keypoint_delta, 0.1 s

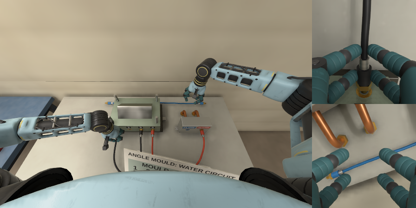R 218 510 381, 0 100 0, -91 0 41, 35, tips 19 -25 131, 19 26 131, -19 26 131, -19 -26 131. L -228 611 180, 0 100 0, -100 0 -2, 5, tips 19 11 132, 19 -10 131, -19 -14 130, -19 15 130. Base. Head 0 56. Camera 1527, 0 83 56, 100 0 0

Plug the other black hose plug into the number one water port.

R500500500504500498496500502t500500500i500500500m500500500r500500500 L500500512505501501495501501t500468478i500542466m500539471r500461472 B500500500 E500499
